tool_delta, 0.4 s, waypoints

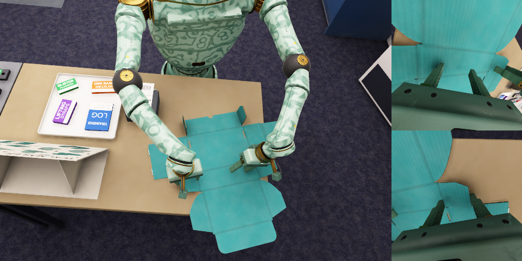R 31 957 306, 12 99 2, -97 13 -22, 61. L 223 955 348, -44 89 -10, -87 -45 -19, 60. Base. Camera 1745, 6 88 46, 100 -6 0

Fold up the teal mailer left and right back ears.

R501489470532500500499 L500498507498500499501 B500500500
